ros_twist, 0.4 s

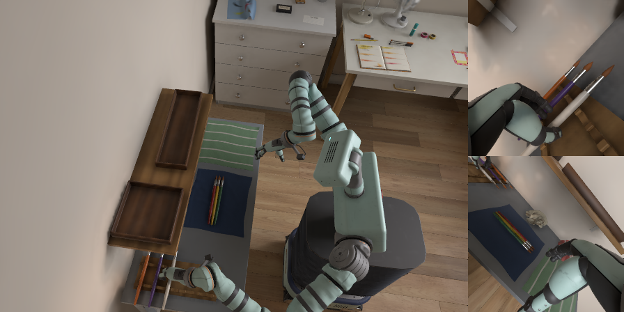R 429 -124 994, 0 0 -100, 100 0 0, 81, tips 13 -10 103, 18 89 104, 3 90 105. L 739 325 832, 31 -1 -95, -95 2 -31, 25, tips 12 -21 105, 18 -58 105, 3 -58 105. Base. Camera 523 629 2111, 3 -55 -83, -99 -12 4

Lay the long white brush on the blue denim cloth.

right_twist: {linear: {x: 0.000, y: 0.000, z: 0.000}, angular: {x: 0.00, y: 0.00, z: 0.00}}
right_gripper: {position: 0.081}
right_thumb: {thumb_x: 0.000, thumb_y: 0.000, thumb_z: 0.000}
right_index: {index_x: 0.000, index_y: 0.000, index_z: 0.000}
right_middle: {middle_x: 0.000, middle_y: 0.000, middle_z: 0.000}
left_twist: {linear: {x: 0.001, y: 0.001, z: -0.018}, angular: {x: 0.00, y: 0.00, z: 0.00}}
left_gripper: {position: 0.025}
left_thumb: {thumb_x: 0.002, thumb_y: -0.004, thumb_z: 0.000}
left_index: {index_x: 0.000, index_y: 0.004, index_z: 0.000}
left_middle: {middle_x: 0.000, middle_y: 0.004, middle_z: 0.000}
cmd_vel: {linear: {x: 0.000, y: 0.000}, angular: {z: 0.000}}
